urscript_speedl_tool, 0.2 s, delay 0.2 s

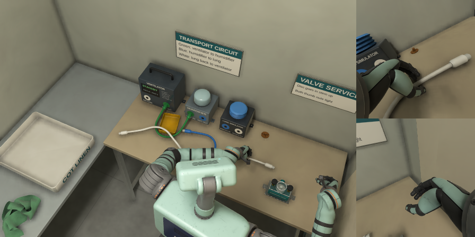R 601 1367 680, -26 66 71, 97 17 19, 23, tips 13 22 104, 20 57 106, 5 57 105. L 330 1554 905, 37 92 -8, -38 7 -92, 27, tips 13 -20 104, 20 -60 105, 6 -59 105. Base. Camera 1569, -2 80 60, 100 3 0

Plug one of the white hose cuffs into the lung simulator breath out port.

speedl(in_tool([0.000, 0.000, 0.000, 0.00, 0.00, 0.00]), a=5) # right
rq_move(184) # right
set_thumb([0.000, 0.000, 0.000]) # right
set_index([0.000, 0.000, 0.000]) # right
set_middle([0.000, 0.000, 0.000]) # right
speedl(in_tool([0.008, -0.003, -0.020, 0.00, 0.00, 0.00]), a=5) # left
rq_move(172) # left
set_thumb([0.000, 0.000, 0.000]) # left
set_index([0.000, 0.000, 0.000]) # left
set_middle([0.000, 0.000, 0.000]) # left
set_base([0.000, 0.000, 0.00])
